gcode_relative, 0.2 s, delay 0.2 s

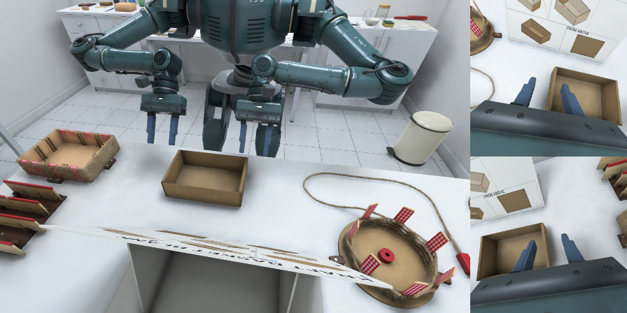R 455 -128 139, 66 6 -75, 7 -100 -2, 50. L 439 123 139, 67 3 -74, 6 -100 1, 50. Base. Camera 883 182 527, -71 -17 -68, -23 97 0

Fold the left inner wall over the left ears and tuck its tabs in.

M2
